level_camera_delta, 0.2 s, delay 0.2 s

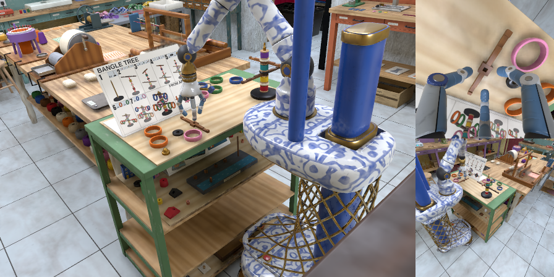R -109 646 1292, 0 100 -1, -76 -1 -64, 52, tips 0 -34 147, 29 17 147, -30 17 147. Base. Camera 1560, -4 51 86, 100 7 0

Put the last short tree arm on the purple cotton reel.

R501508500500500500499t500500500i500500500m500499500 B500500500
